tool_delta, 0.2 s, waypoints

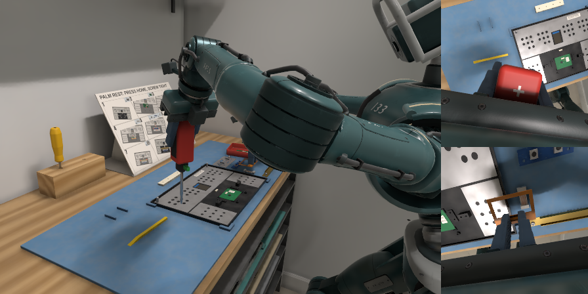R 130 391 999, 0 100 0, 43 0 90, 13. L -80 217 664, -25 90 36, 82 0 57, 42. Base. Camera 458, 2 33 94, 100 -5 0

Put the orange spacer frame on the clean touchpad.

R496439499500500500487 L500500498500500500490
